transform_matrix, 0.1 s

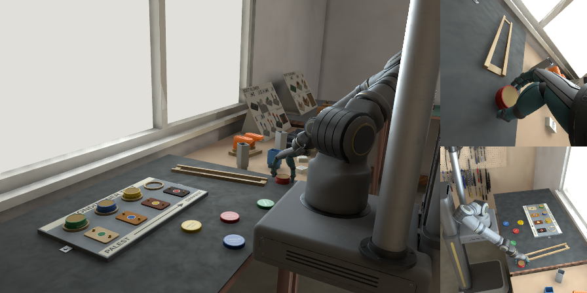R 291 -333 21, 0 0 -100, 96 -28 0, 59, tips 13 3 105, 18 75 106, 3 75 105. Base. Camera -66 758 453, 46 -84 -28, -87 -49 2
matrix: 0.276 0.961 0.001 0.291 0.961 -0.276 0.002 -0.333 0.002 0.001 -1.000 0.021; gripper: 0.059; thumb: 0.013 0.003 0.105; index: 0.018 0.075 0.106; middle: 0.003 0.075 0.105
base: 0.000 0.000 0.000

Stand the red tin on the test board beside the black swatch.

matrix: 0.276 0.961 0.001 0.290 0.961 -0.276 0.002 -0.332 0.002 0.001 -1.000 0.021; gripper: 0.053; thumb: 0.013 0.007 0.105; index: 0.018 0.071 0.106; middle: 0.003 0.071 0.105
